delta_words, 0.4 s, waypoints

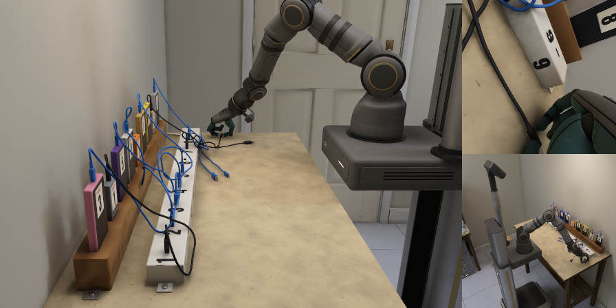R -29 422 1405, 0 93 36, -100 -2 7, 8, tips 15 24 90, 15 54 92, 6 36 62. Base. Camera 1243, 0 33 95, 100 -1 0

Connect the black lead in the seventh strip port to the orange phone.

R down 4 tipaway 0 close 4t500504501i500496501m500500499 B500500500
